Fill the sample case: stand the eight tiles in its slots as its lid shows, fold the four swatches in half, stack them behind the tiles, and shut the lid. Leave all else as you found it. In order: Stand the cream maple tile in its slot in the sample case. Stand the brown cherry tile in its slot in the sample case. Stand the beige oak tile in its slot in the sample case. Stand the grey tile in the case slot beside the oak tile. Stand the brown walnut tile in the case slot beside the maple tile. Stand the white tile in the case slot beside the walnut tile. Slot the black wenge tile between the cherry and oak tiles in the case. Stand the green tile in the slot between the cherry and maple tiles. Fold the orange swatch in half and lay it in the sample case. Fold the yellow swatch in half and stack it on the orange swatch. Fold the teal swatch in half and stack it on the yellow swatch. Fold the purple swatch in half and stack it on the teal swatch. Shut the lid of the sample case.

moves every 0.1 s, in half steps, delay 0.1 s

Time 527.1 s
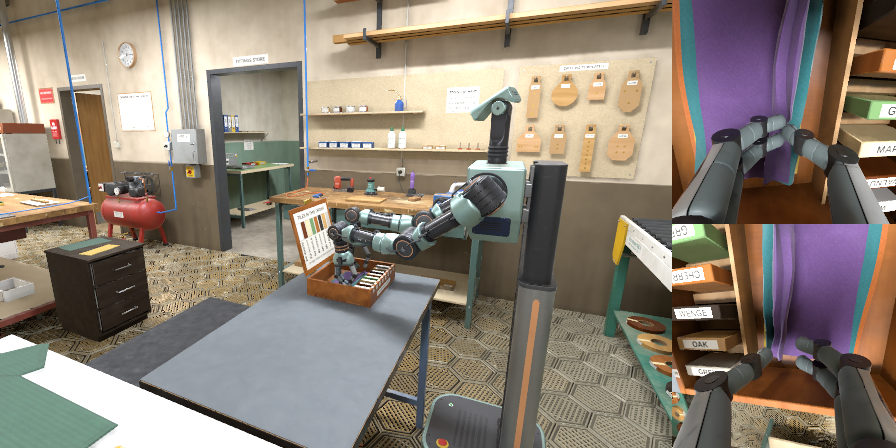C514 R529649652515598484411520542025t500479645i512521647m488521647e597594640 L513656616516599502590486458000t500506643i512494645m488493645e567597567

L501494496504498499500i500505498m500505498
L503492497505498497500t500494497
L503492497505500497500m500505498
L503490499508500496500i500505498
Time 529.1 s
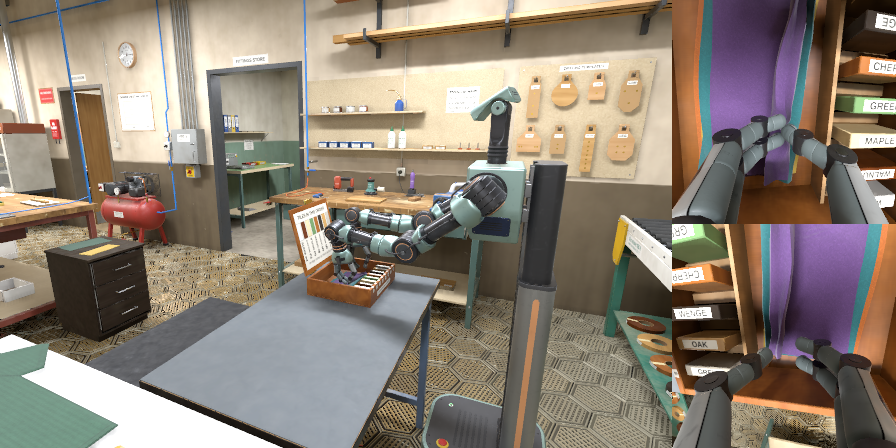C514 R528649652515598484411520542025t500479645i512521647m488521647e597595640 L512652616521597513590486458000t500506643i512494645m488493645e566599564

hold
R501498496
R499498496 L503496499502500501500
R500498494
R500498494498500499500 L503494499502500501500
R498498493 L503494499503500499500
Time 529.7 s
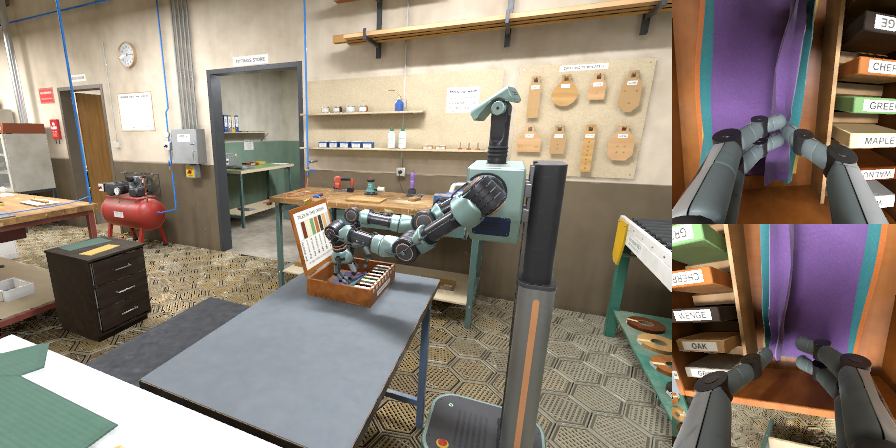C514 R528649651515597483411521542025t500479645i512521647m488521647e596594639 L512652616521597514590486458000t500506643i512494645m488493645e567599563

R497498495
R499498496 L503496499502500501500
R499498496 L503496499502500501500
R500498494 L503496499
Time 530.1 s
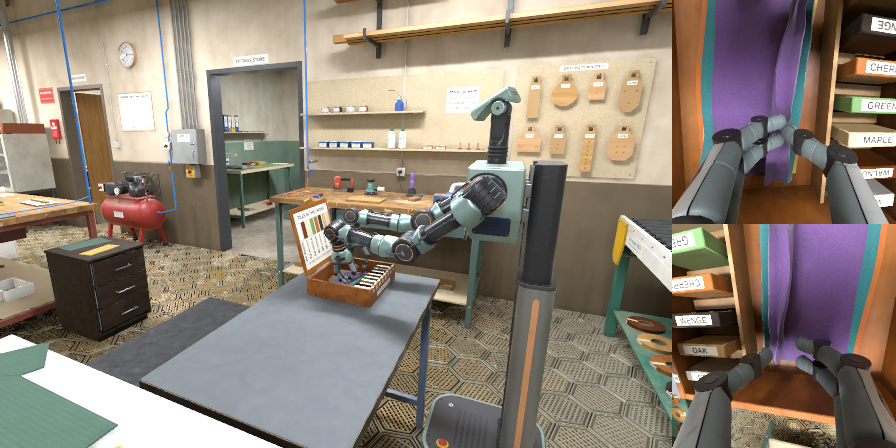C514 R527649650515597483411521541025t500479645i512521647m488521647e595593640 L512652616521597515590487457000t500506643i512494645m488493645e567600563

R500498494 L503496499502498501500
R500500494 L501496498
R499498496 L503496499503500499500
R499498496 L503496499503500499500
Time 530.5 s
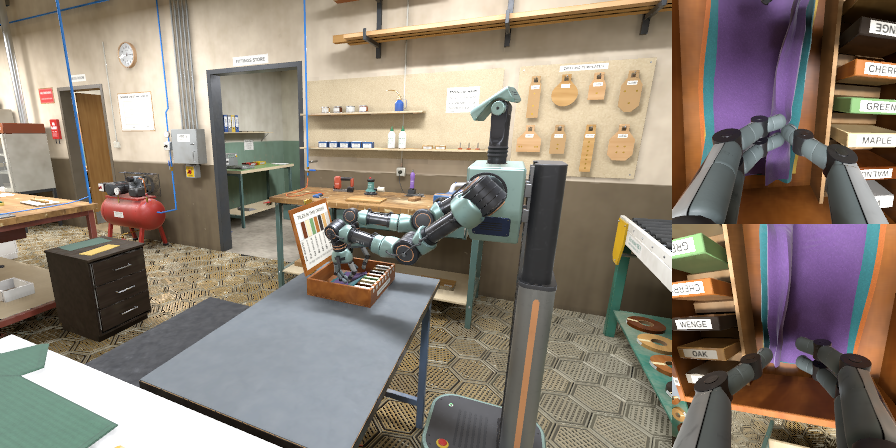C514 R526650649515597483411521541025t500479645i512521647m488521647e595592639 L512651616521596516590487458000t500506643i512494645m488493645e567600563

R499498496498500499500 L503496499
R500498494 L503496499502500501500
R499498496 L501494498
R500498494 L503496499502500501500
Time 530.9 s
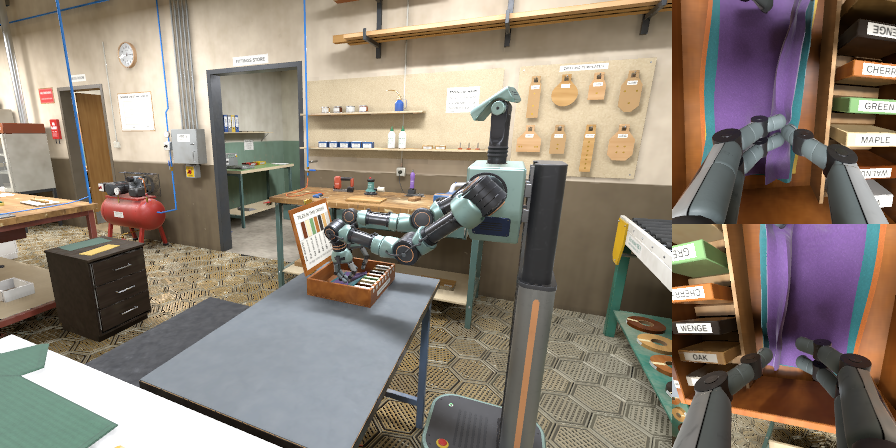C514 R526650648516597482412522541025t500479645i512521647m488521647e594591639 L512651616522596518590488458000t500506643i512494645m488493645e567600562

R500498494 L503496499504500499500
R500498494501502498500 L503496499
R499498496
R499498496500500500500 L501494498502500501500
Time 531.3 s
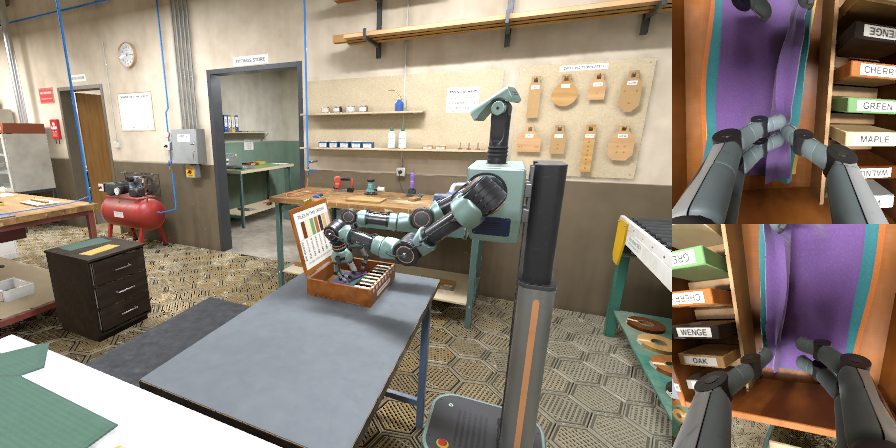C514 R525650647517597482412523542025t500479645i512521647m488521647e593589639 L512650616522596520590488457000t500506643i512494645m488493645e567601562

R500498494
R500498494 L503496499
R498498493498500499500 L503496499502500501500
L502494501
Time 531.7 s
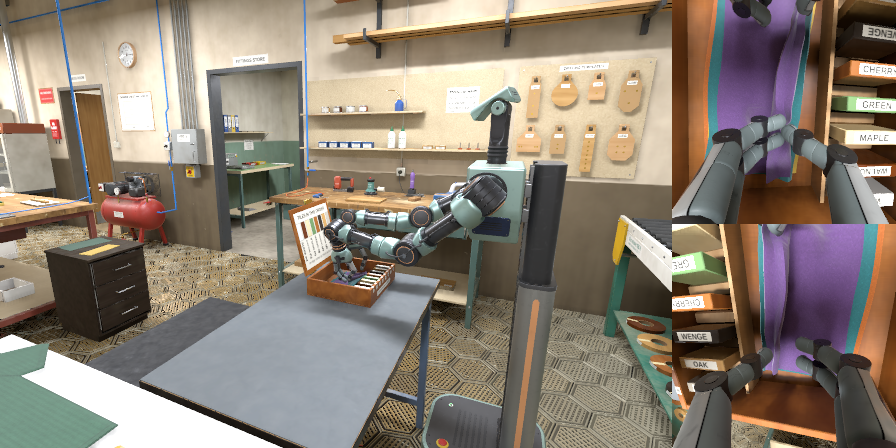C514 R524650646516597482412523542025t500479645i512521647m488521647e592588639 L512650616522595520590489457000t500506643i512494645m488493645e567601561

R499498496 L503496499503498499500
R500498494
R500498494 L503496499502500501500
R500498494 L503494499502500501500
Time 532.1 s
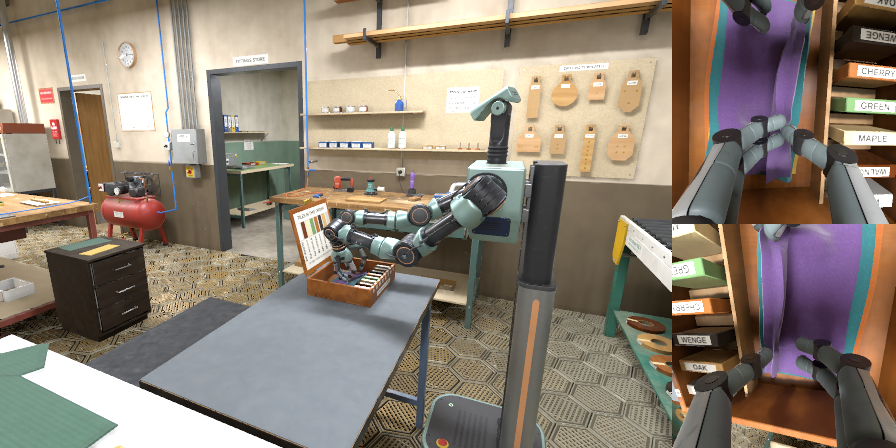C514 R523650645517597481412524541025t500479645i512521647m488521647e591587639 L512650616522595522590489458000t500506643i512494645m488493645e567601561

R500498494 L503494499502500501500
R500498494 L503496499503500499500
R502498494
hold
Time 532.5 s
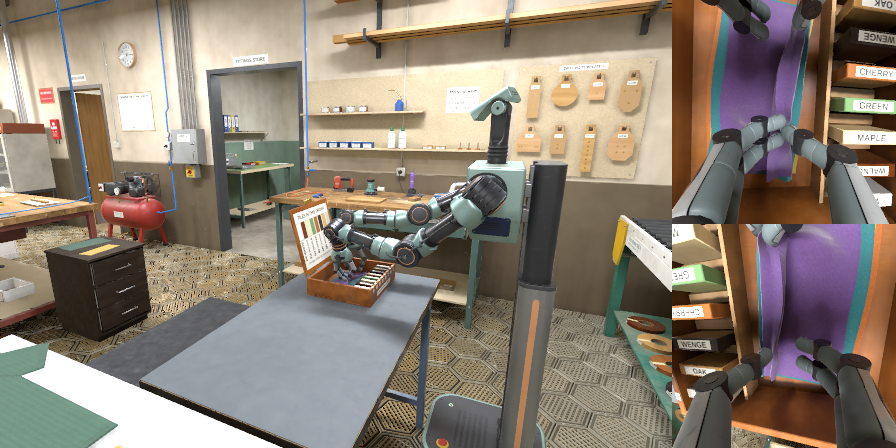C514 R523650644517597481412524541025t500479645i512521647m488521647e591585639 L512649616522595524590489458000t500506643i512494645m488493645e567602560

hold
hold
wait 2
R503496499t500494500i500505500m500505500 L500494500501500503500
R500492500 L497490501
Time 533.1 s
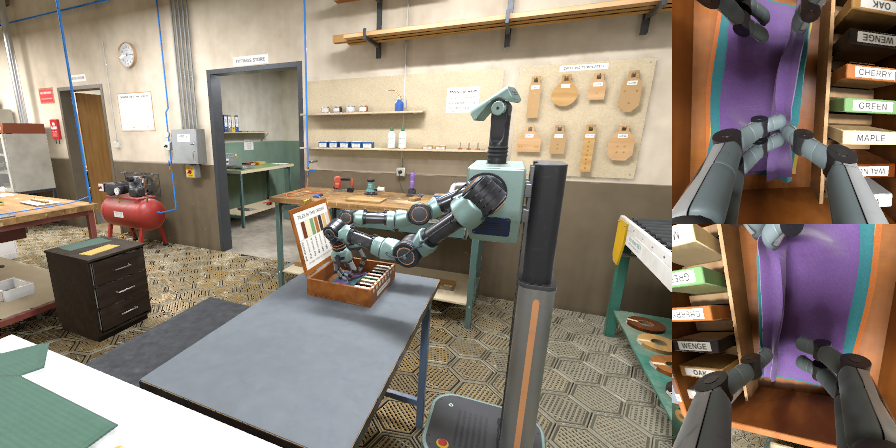C514 R523650644517597481412523541026t500478645i512521647m488521647e591585639 L512649616522595524590490458000t500506643i512494645m488493645e567602560

R500490500 L497490501501500503500
R502490501501500503500 L497490501
R502492501 L497490501501500503500
R503492499501500503500 L497490501
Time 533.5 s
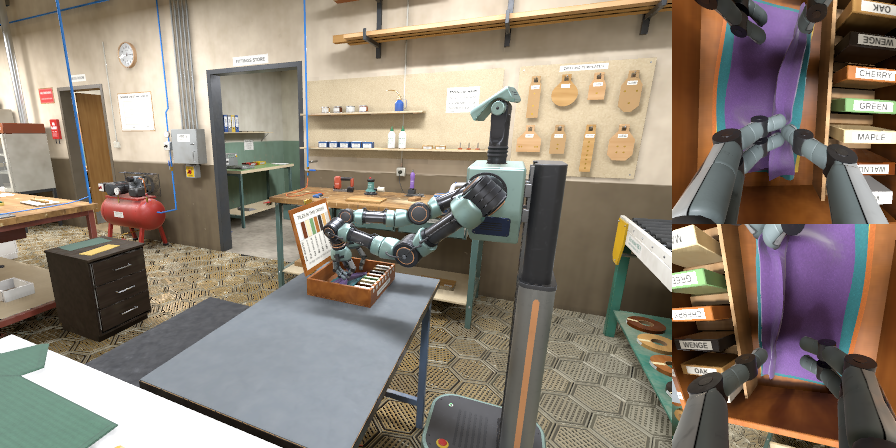C514 R522649645516597481412522542035t500473645i512525647m488525647e591585639 L511647616521595525590491458000t500506643i512494645m488493645e567601561

R502490501 L497490501501500503500
R502492501501500503500 L495490503
R500490500 L495488503501500503500
R501492498 L497490501
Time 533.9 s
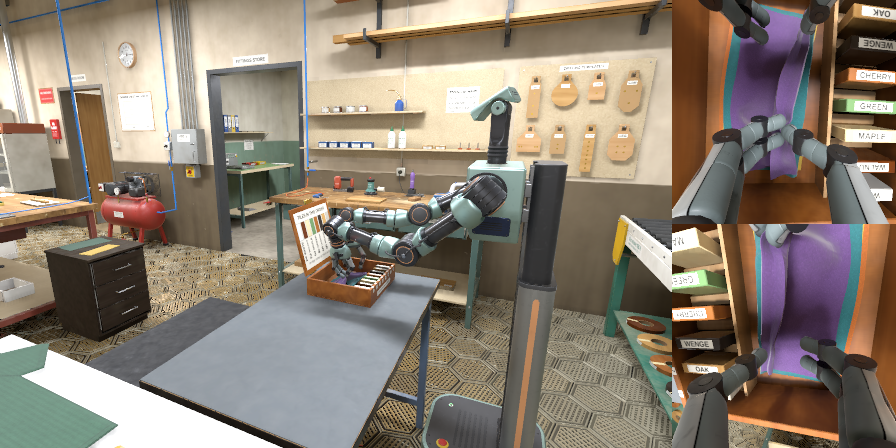C514 R521648645514597482412521542035t500473645i512525647m488526647e591586639 L510646617519595525590493458000t500506643i512494645m488493645e566600561

R500490500501500503500 L497490501501500503500
R502492501 L497490501
R502492501501500503500 L497490501501500503500
R502492501 L497492501
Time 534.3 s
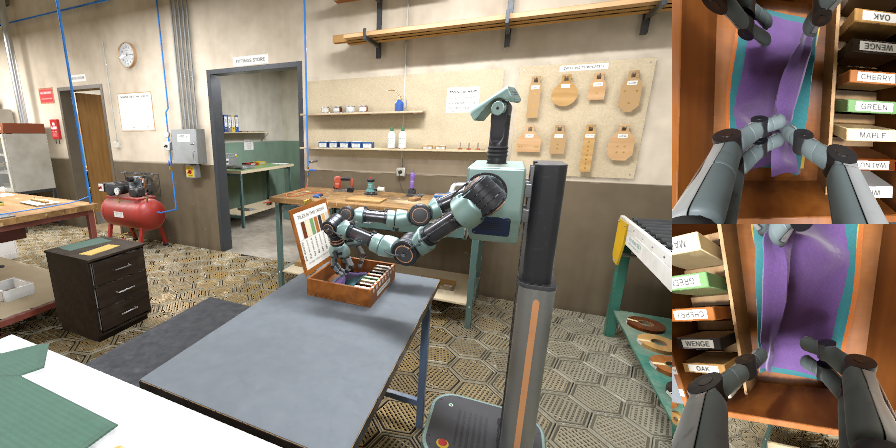C514 R521646645513598483411519542035t500473645i512525647m488526647e591586638 L509644618518595526590494457000t500506643i512494645m488493645e566600561

hold
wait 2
L503496499
R503496499499500502500i500499500m500499500
R501498496t500504499i500496499m500496499 L500496500502500501500
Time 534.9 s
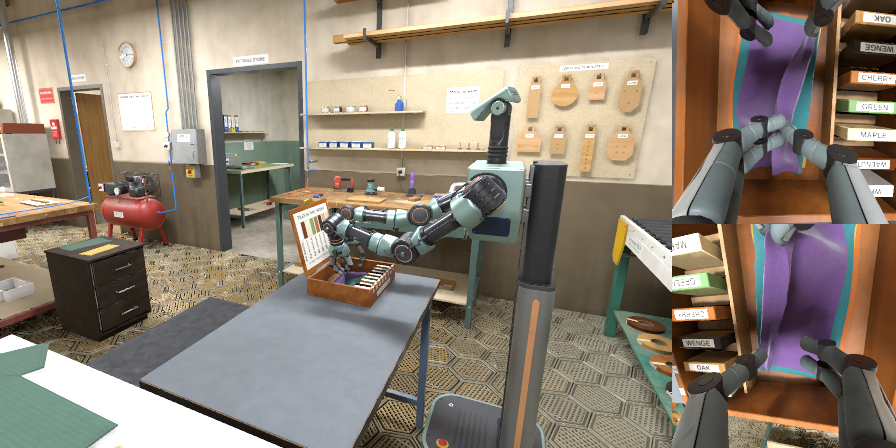C514 R520646645513598483411519542035t500473645i512525647m488526647e591587638 L508643618518595526590495457000t500506643i512494645m488493645e565600561

R501500492497500501500t500502500i500499500m500498500 L498496499504500501500
R499502489496500501500t500503499i500497499m500497499 L496496499506500502500
R499502489495502503500t500500501i500501500m500501500 L494498498
R501502490m500501500 L494498500504500501500
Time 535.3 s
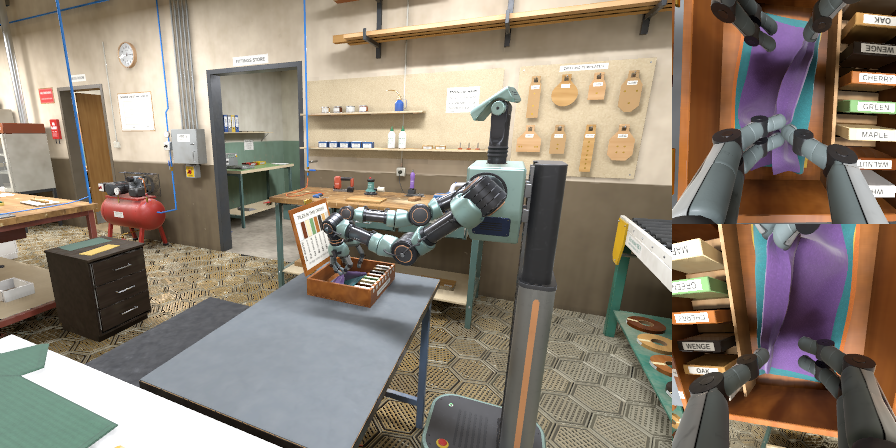C514 R520646644512597481411519542030t500476645i512523646m488523646e591586638 L507643618517594529590496457000t500506643i512494645m488493645e565600560

R501502492497500503500 L496496501504500499500
R501500492497500503500 L496494499506500500500
R501502490496500501500 L496496499506500502500
R500502487496500501500 L496496501506500502500
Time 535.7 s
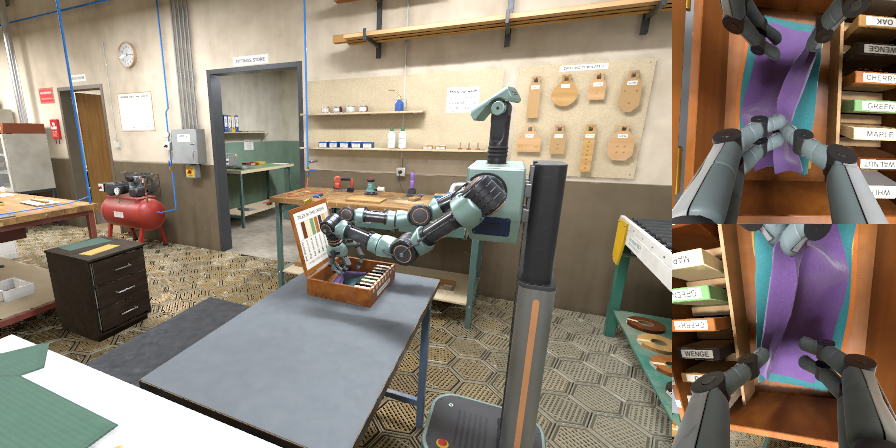C514 R519647642510597478411519542032t500475646i512524646m488524647e591587638 L506643618517593532590498457000t500506643i512494645m488493645e564600559

R499500489 L496496501
R501500492497502503500 L496496499504500499500
R501502492 L498496499504500499500
L498498499504500501500
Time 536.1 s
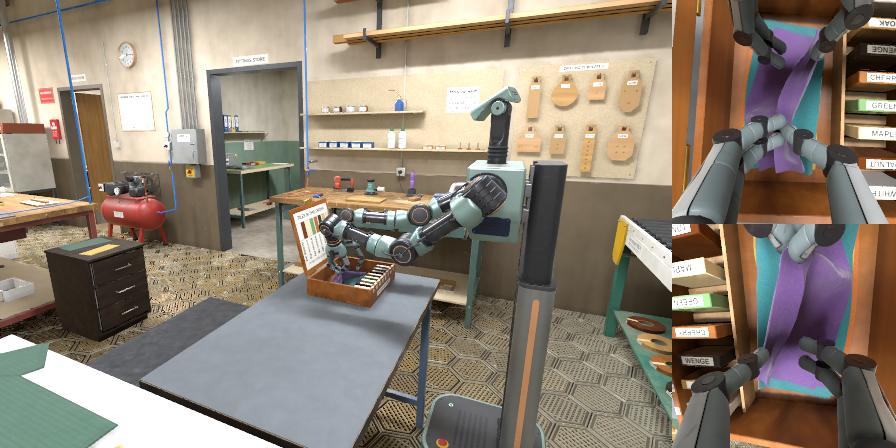C514 R518648640509597476411519542032t500475646i512524646m488524647e591587638 L505642618517592535590499457000t500506643i512494645m488493645e563600558

hold
R503496499 L503498499
hold
hold
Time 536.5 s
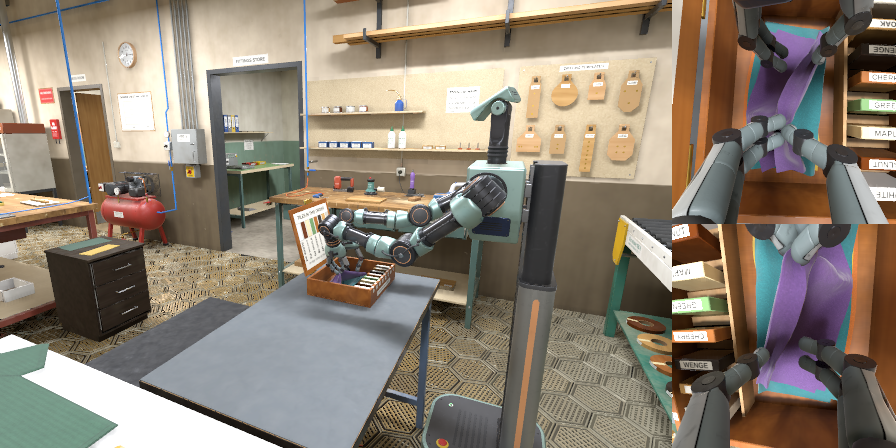C514 R518648639509597476411519542032t500475646i512524646m488524647e591587638 L504642618517592536590500457000t500506643i512494645m488493645e563600558

hold
hold
R507498498496514501500t500501499
R509500499492528499500i500498500m500499500
R511502499492536499500t500501500
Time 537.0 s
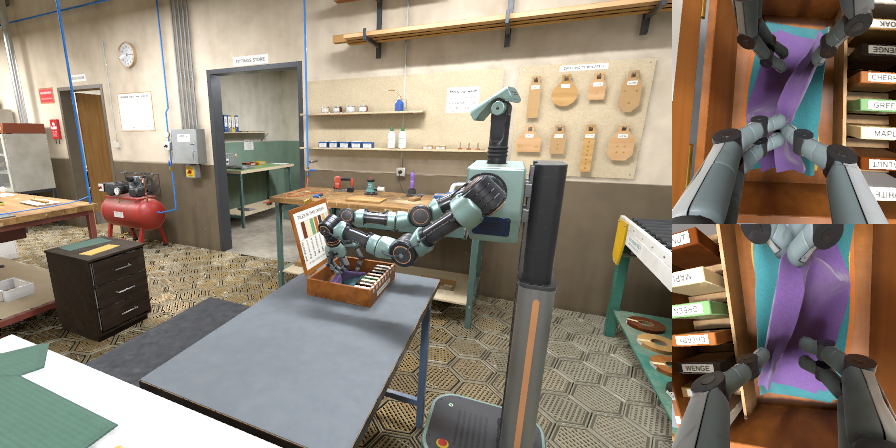C514 R519648639507596472416520550031t500476645i512524646m488524647e593589638 L504643618517592536590500457000t500506643i512494645m488493645e563600558

R511500499492534499500
R511500497492534499500
R509500499492534498500
R507502498492530498500
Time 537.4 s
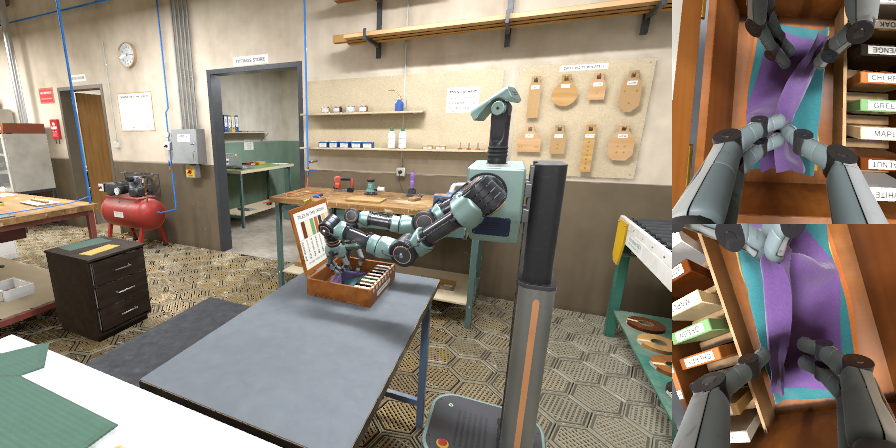C514 R520649639500594466430524568029t500476646i512522646m488523647e597596638 L504642618517592536590500457000t500506643i512494645m488493645e563600558

R506504500494524498500
R507506498492514499500
R505508497492506499500
R505508497492502498500
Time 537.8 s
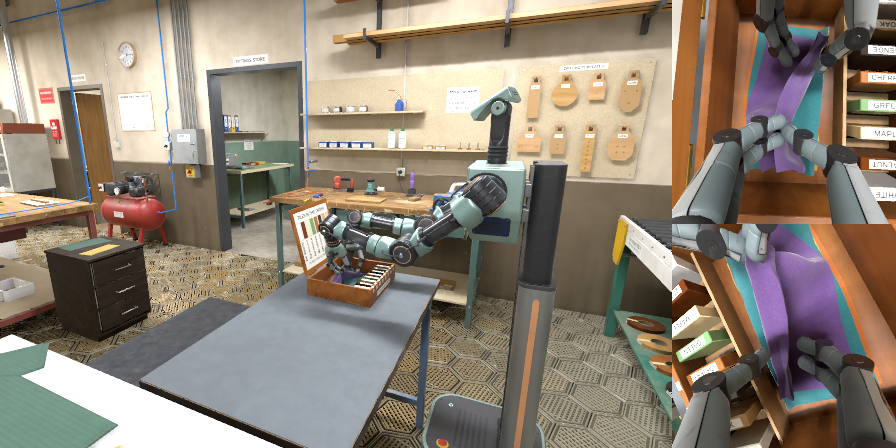C514 R521650639497592461439529574029t500476646i512522646m488523647e599598639 L504642618517592536590500457000t500506643i512494645m488493645e563600558

R505508497492500498500
R505506497
R506504495498500499500
R506502494
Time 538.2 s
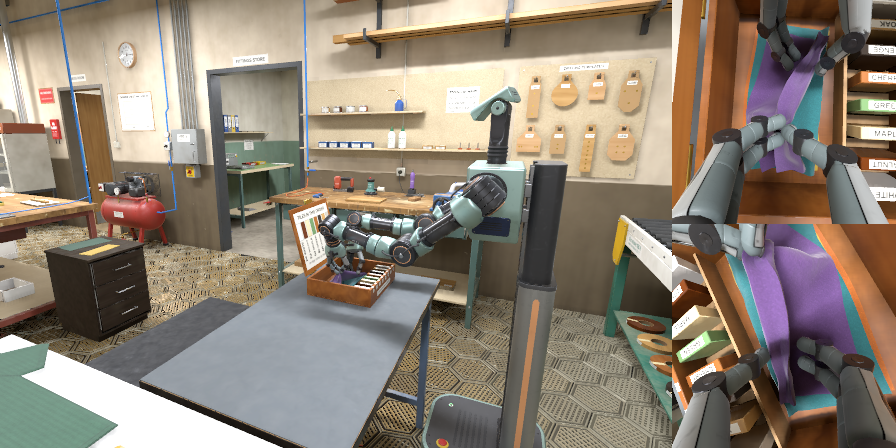C514 R521652638498591458439532573029t500476646i512522646m488523647e599598640 L504642618517592536590500457000t500506643i512494645m488493645e563600558

R507500492
R509498492
R509498492
R508498494
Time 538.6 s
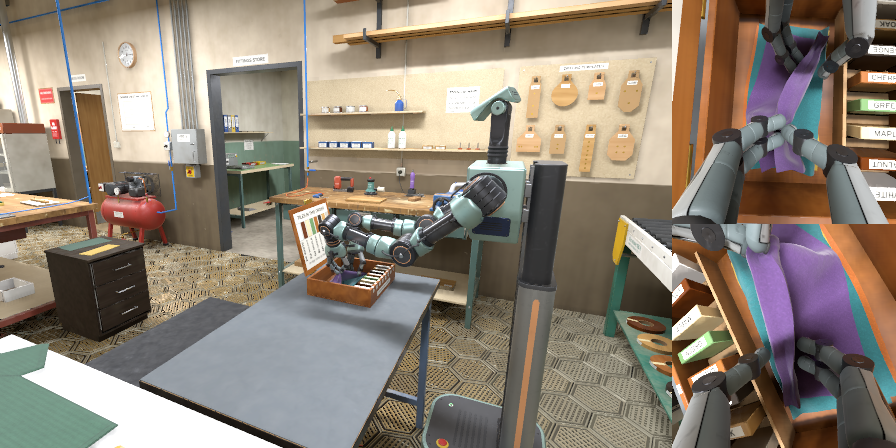C514 R522652637498591458439532573029t500476646i512522646m488523647e600599639 L504642618517592536590500457000t500506643i512494645m488493645e563600558

R506498494
R506496494
R507496492
hold
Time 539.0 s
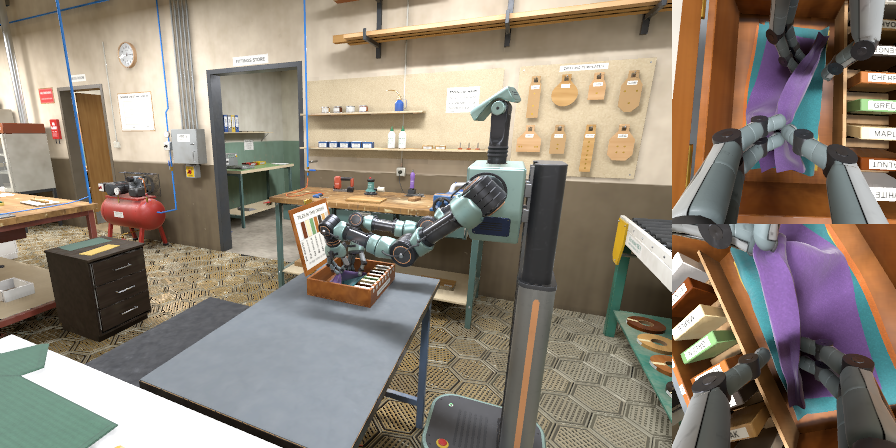C514 R523652636498591458439532573029t500476646i512522646m488523647e601600637 L504642618517592536590500457000t500506643i512494645m488493645e563600558

R505498497
hold
hold
R503498497
R506496495
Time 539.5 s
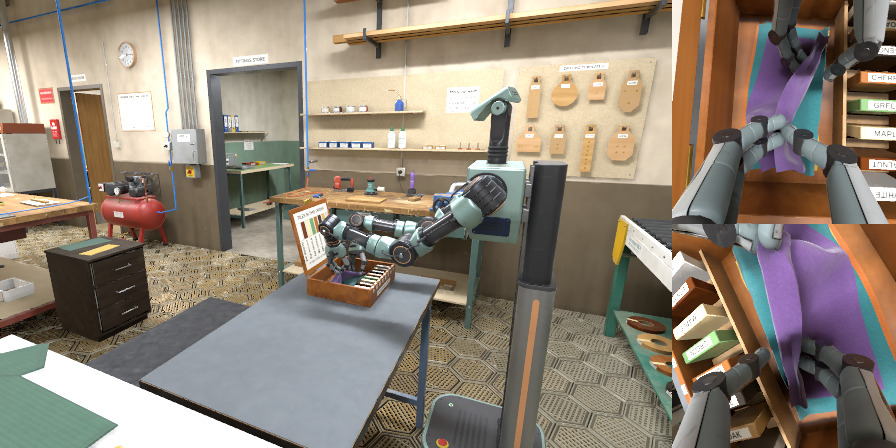C514 R523652635498591458439532573029t500476646i512522646m488523647e601601637 L504642618517592536590500457000t500506643i512494645m488493645e563600558

R506494494
R506492495
R504492495
R505492497
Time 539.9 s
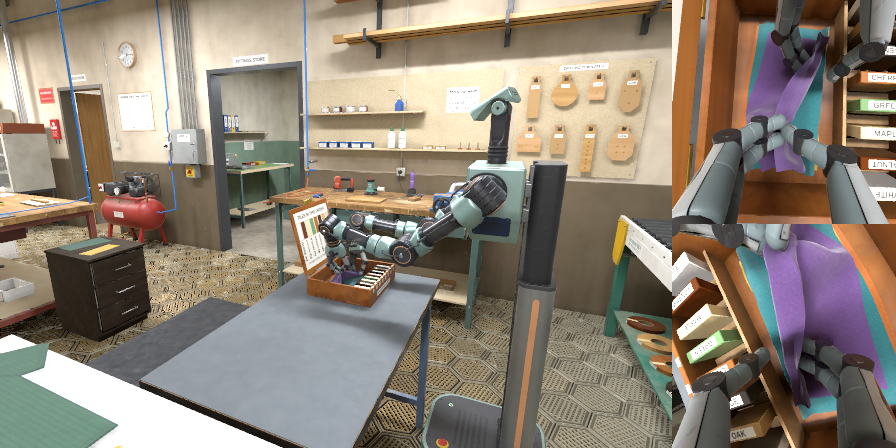C514 R524651634498591458439532573029t500476646i512522646m488523647e602601636 L504642618517592536590500457000t500506643i512494645m488493645e563600558

R505492497
R505492497
R503492497
R503492497497500501500
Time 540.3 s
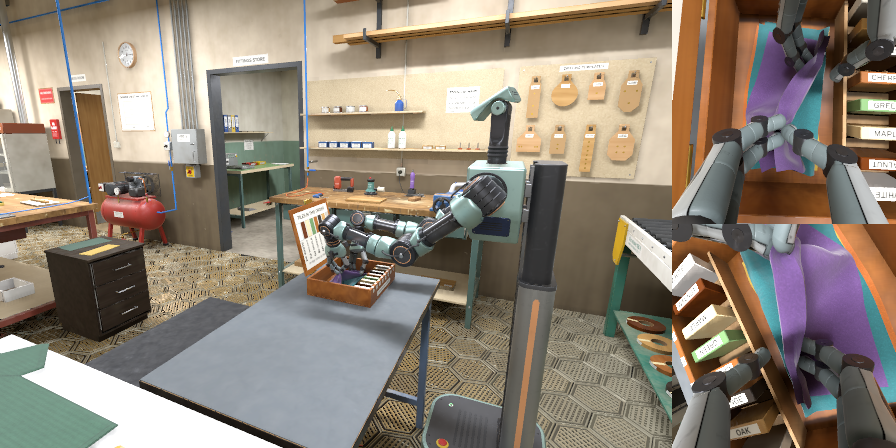C514 R524650634498591458439532573029t500476646i512522646m488523647e602602636 L504642618517592536590500457000t500506643i512494645m488493645e563600558

R506492495
R508492496499502502500
R505492497
R505492497499500502500
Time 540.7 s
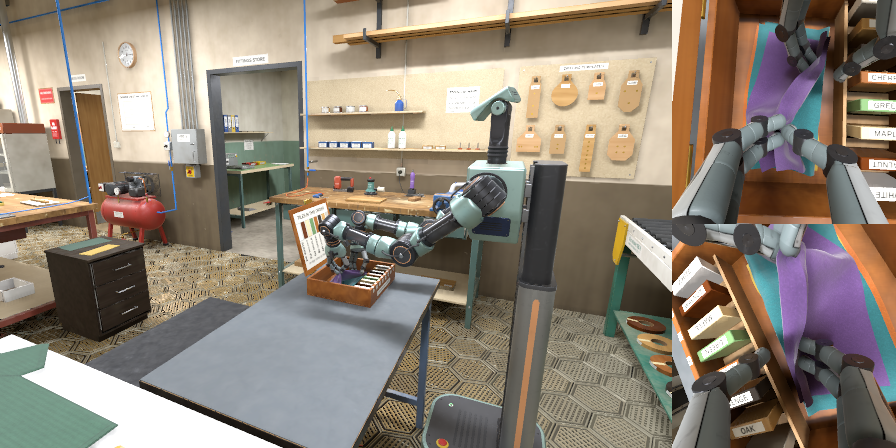C514 R525649633496590457440532573029t500476646i512522646m488523647e603603635 L504642618517592536590500457000t500506643i512494645m488493645e563600558

R504492495497500501500
R506494495
R506494495497502501500
R506494495
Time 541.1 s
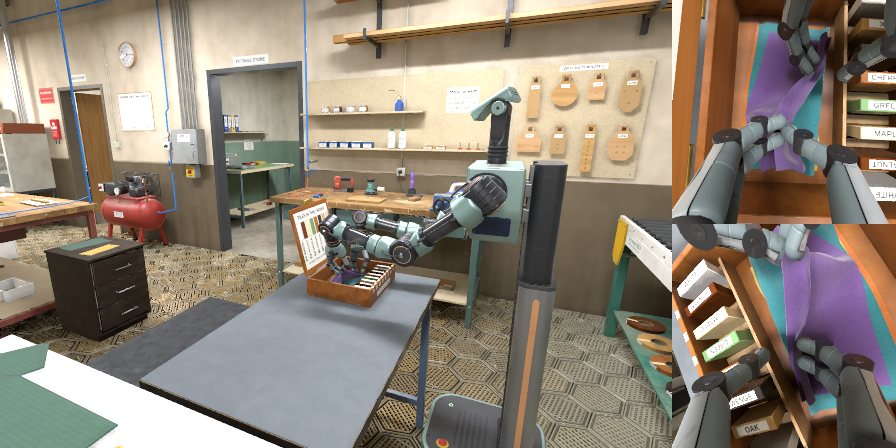C514 R526648633496590456440533573029t500476646i512522646m488523647e604604634 L504642618517592536590500457000t500506643i512494645m488493645e563600558

R505496497499500502500
hold
R503498499
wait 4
R501496498
hold
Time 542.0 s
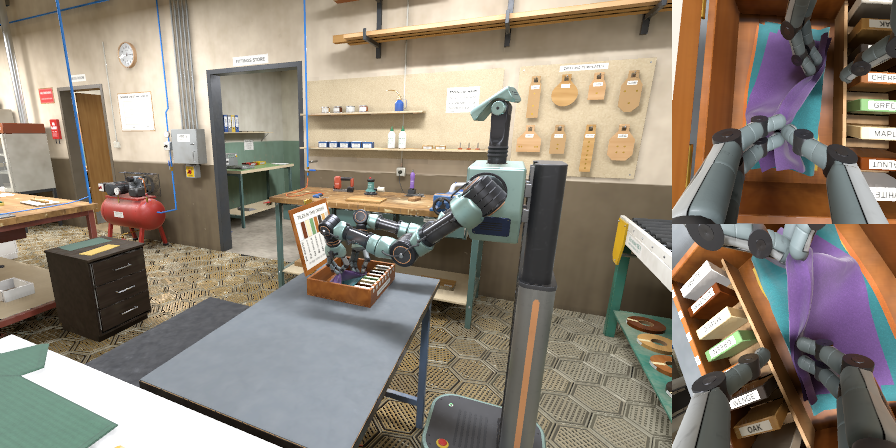C514 R526647632495590456439532573029t500476646i512522646m488523647e604604634 L504642618517592536590500457000t500506643i512494645m488493645e563600558

hold
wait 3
R498498506
R494498511
R491498514503500499500
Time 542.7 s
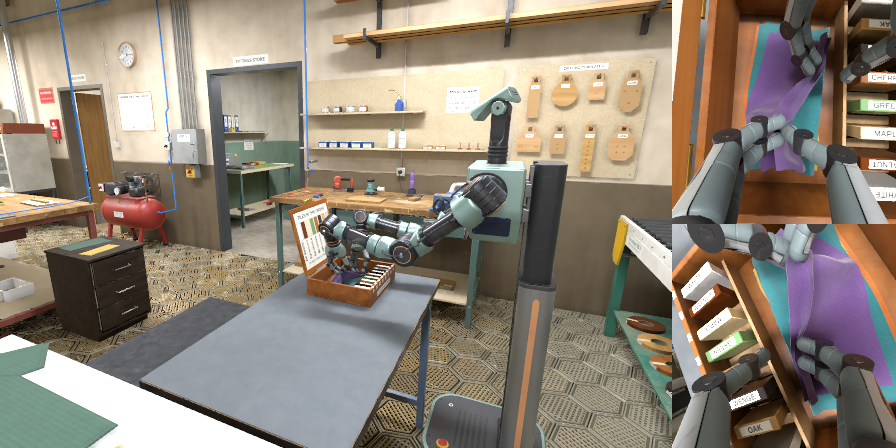C514 R525647633495590456439532573029t500476646i512522646m488523647e604603635 L504642618517592536590500457000t500506643i512494645m488493645e563600558

R492500512
R493500510
R493502510501498498500
R491500510
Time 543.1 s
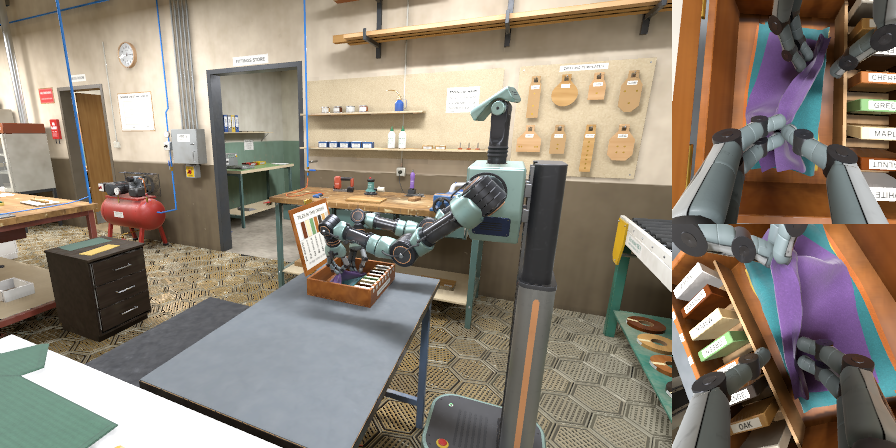C514 R523648635496590457440532573029t500476646i512522646m488523647e601600638 L504642618517592536590500457000t500506643i512494645m488493645e563600558

R493502510
R494504511503500499500
R494504511
R496504507
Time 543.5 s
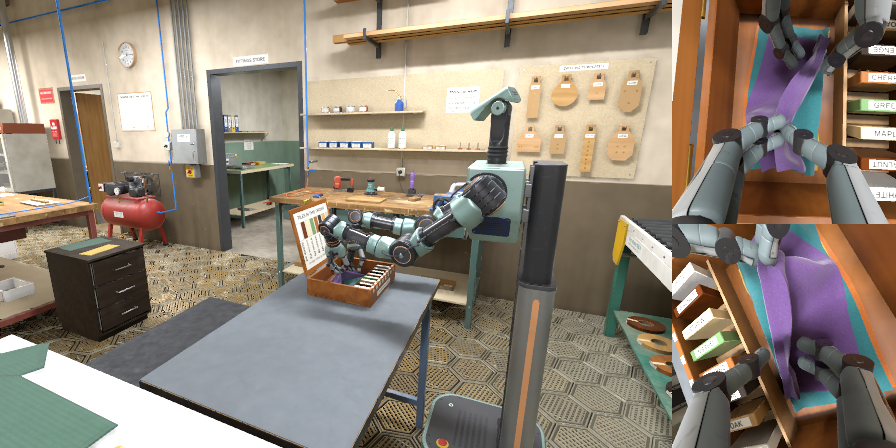C514 R521649638498590458439533573029t500476646i512522646m488523647e599597640 L504642618517592536590500457000t500506643i512494645m488493645e563600558

R499508502
R503510499
R503510499
R504510499
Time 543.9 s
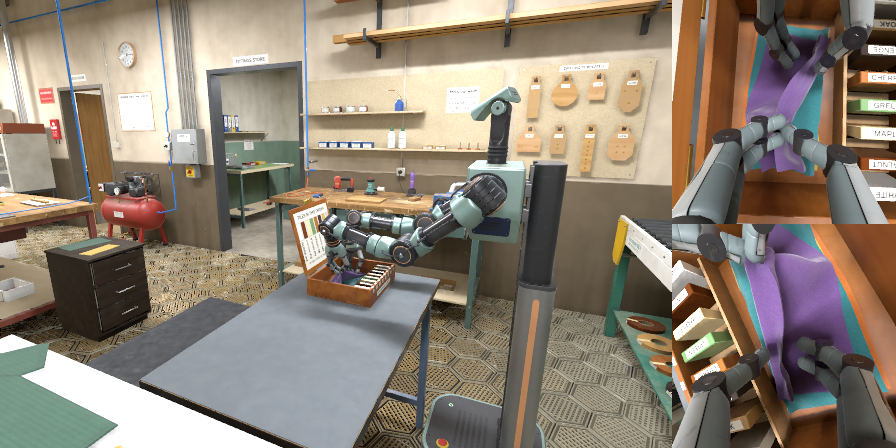C514 R520651638497591458439532573029t500476646i512522646m488523647e599597640 L504642618517592536590500457000t500506643i512494645m488493645e563600558

R503508499
hold
hold
hold
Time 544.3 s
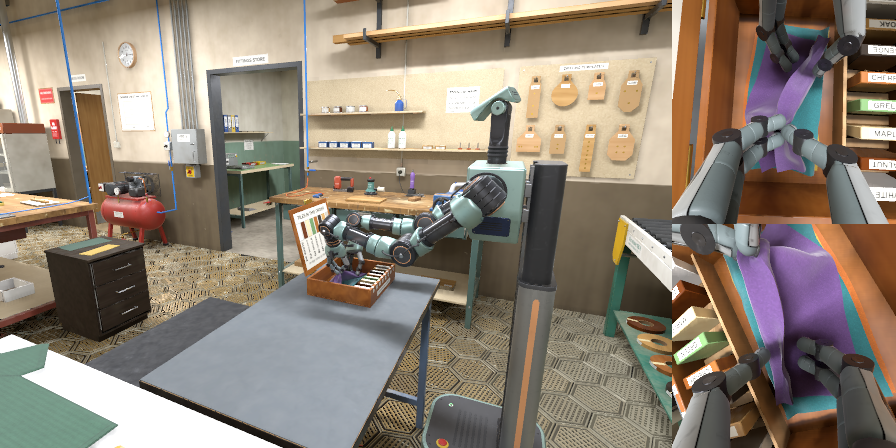C514 R520653638497591458439532573029t500476646i512522646m488523647e599597641 L504642618517592536590500457000t500506643i512494645m488493645e563600558

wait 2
R499496496499500502500t500499500i500501500m500501500
R495494494497502503500
R494494492497502503500
R494494494497502503500
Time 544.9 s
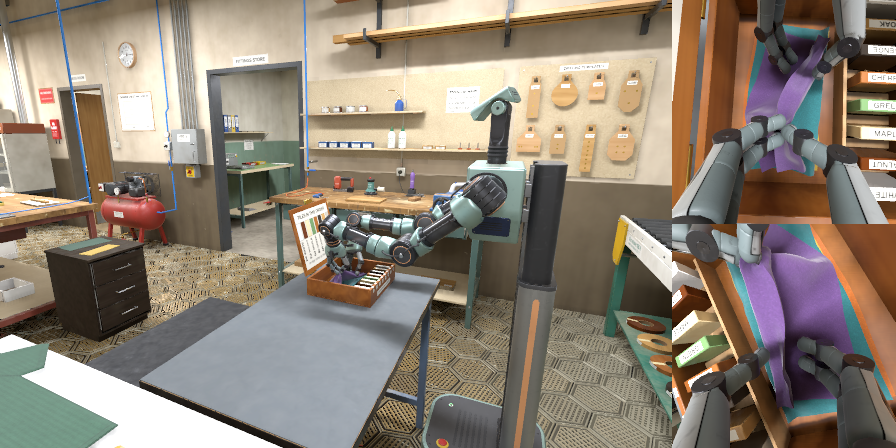C514 R519652638496590457440532573031t500475646i512523646m488524647e598597641 L504642618517592536590500457000t500506643i512494645m488493645e563600558

R492492491497502503500
R492492493496502505500
R494494494
R495496494499500504500
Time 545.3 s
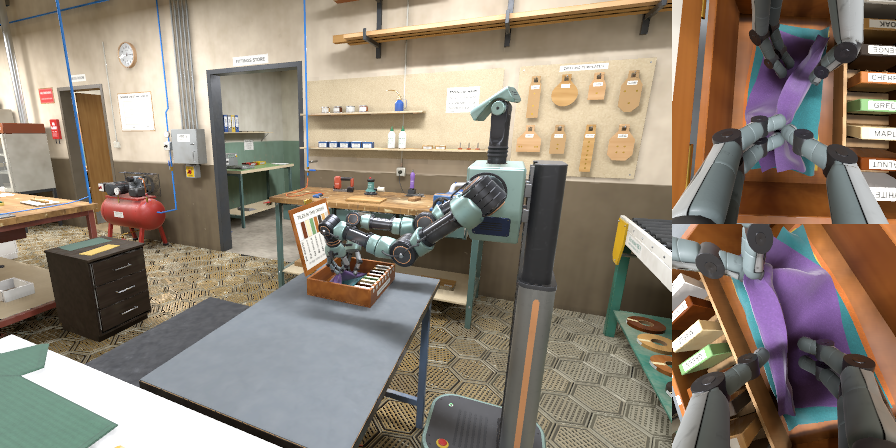C514 R517651636493589455440532573031t500475646i512523646m488524647e598596640 L504642618517592536590500457000t500506643i512494645m488493645e563600558

R497498495
R502502494
R506502495
R508502494
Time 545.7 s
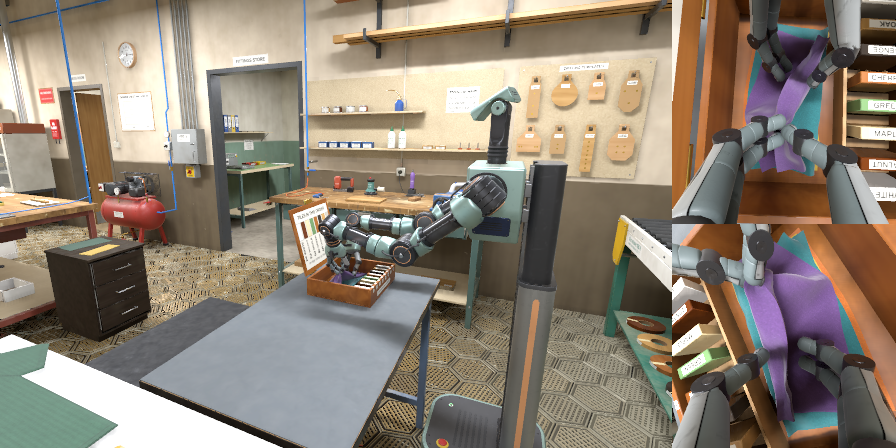C514 R517652635492589454439532573031t500475646i512523646m488524647e598596640 L504642618517592536590500457000t500506643i512494645m488493645e563600558

R508500494
R509500492
R509498492
R506498494
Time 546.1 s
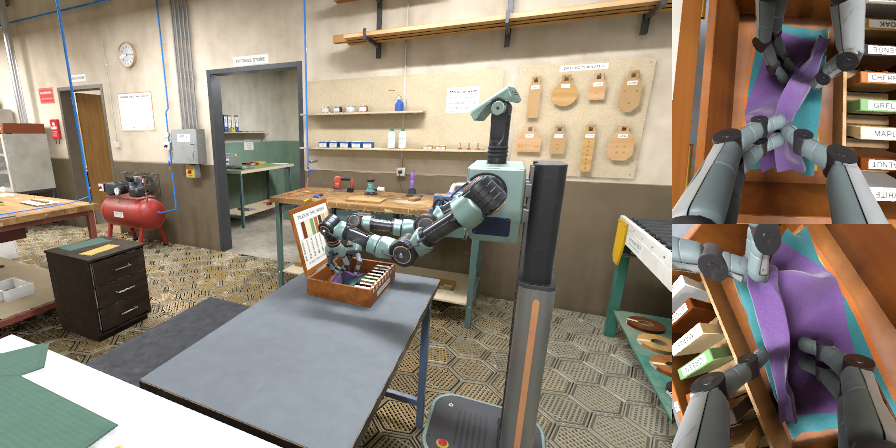C514 R518652634492589454439532573031t500475646i512523646m488524647e599598639 L504642618517592536590500457000t500506643i512494645m488493645e563600558

R506498494
R507498492
R509496492
R509496492
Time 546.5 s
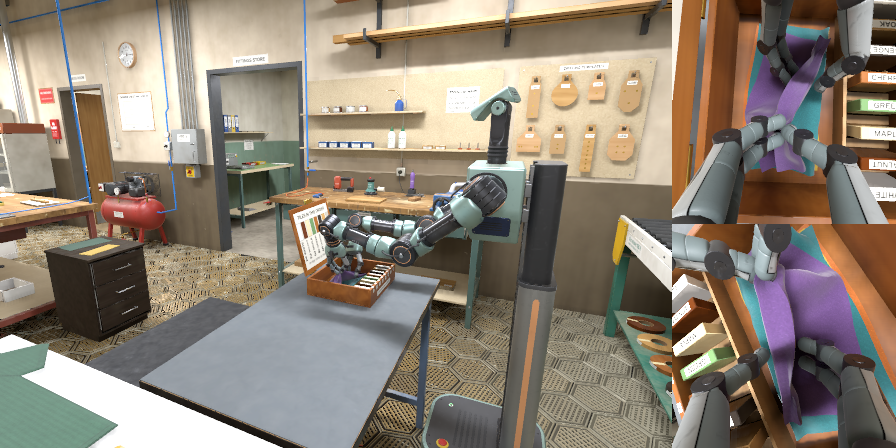C514 R519652633492589454439532573031t500475646i512523646m488524647e600599638 L504642618517592536590500457000t500506643i512494645m488493645e563600558

R508498494
R506498494
R508498494
R509498492
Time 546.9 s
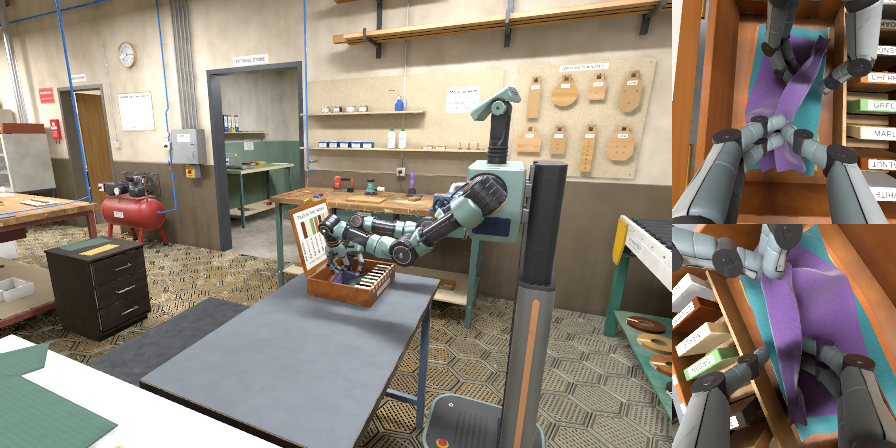C514 R520652632492589454439532573031t500475646i512523646m488524647e601601636 L504642618517592536590500457000t500506643i512494645m488493645e563600558

hold
hold
hold
R503496499
R505492497
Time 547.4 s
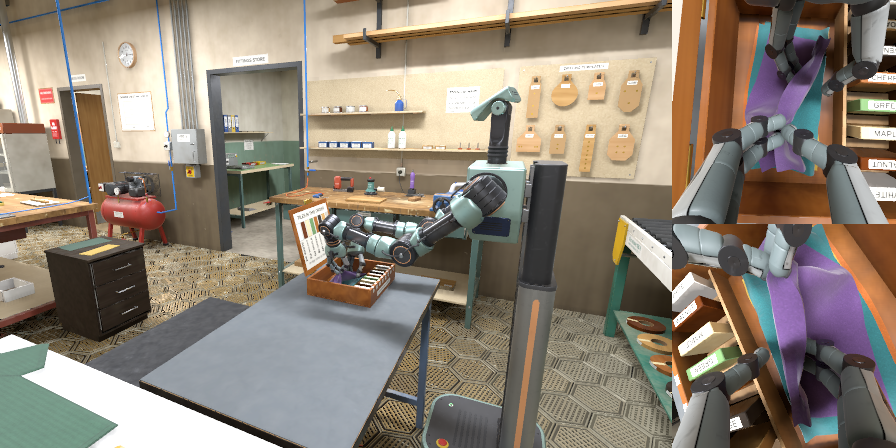C514 R520652631492589454439532573031t500475646i512523646m488524647e602601636 L504642618517592536590500457000t500506643i512494645m488493645e563600558

R506488495
R506488495t500505500i500496500m500496500
R503490499t500506500m500495500
R499492502t500506500i500495500m500495500
